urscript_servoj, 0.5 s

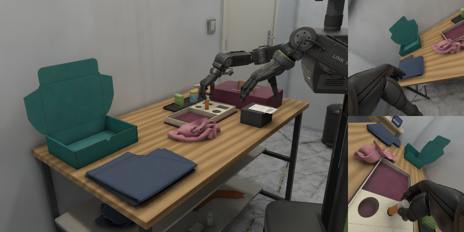R joints 62 45 -69 102 60 -58 17, 559 -127 898, 2 0 -100, 79 61 2, 14, tips 13 27 105, 20 53 105, 5 53 105, -8 36 47, -18 35 43. L joints -66 68 95 125 90 -81 14, 345 453 1087, 0 0 -100, -100 0 0, 81, tips 13 10 103, 18 -89 104, 3 -90 105, -11 -90 102, -24 -88 86. Torso joints 700. Base. Camera 420 1355 1376, 19 -91 -36, -98 -20 -3
servoj([1.0832, 0.7897, -1.1957, 1.7734, 1.0462, -1.0118, 0.2962]) # right
rq_move(212) # right
set_thumb([0.013, 0.027, 0.105]) # right
set_index([0.020, 0.053, 0.105]) # right
set_middle([0.005, 0.053, 0.105]) # right
set_ring([-0.008, 0.036, 0.047]) # right
set_little([-0.018, 0.035, 0.043]) # right
servoj([-1.1472, 1.1923, 1.6512, 2.1876, 1.5664, -1.4165, 0.2417]) # left
rq_move(0) # left
set_thumb([0.013, 0.010, 0.103]) # left
set_index([0.018, -0.089, 0.104]) # left
set_middle([0.003, -0.090, 0.105]) # left
set_ring([-0.011, -0.090, 0.102]) # left
set_little([-0.024, -0.088, 0.086]) # left
set_torso([0.700])
set_base([0.000, 0.000, 0.0000])

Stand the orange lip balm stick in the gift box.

servoj([1.0506, 0.7873, -1.2057, 1.7615, 1.0145, -0.9753, 0.2953]) # right
rq_move(255) # right
set_thumb([0.015, 0.044, 0.098]) # right
set_index([0.018, 0.045, 0.102]) # right
set_middle([0.005, 0.045, 0.102]) # right
set_ring([-0.008, 0.035, 0.047]) # right
set_base([0.000, 0.000, 0.0003])
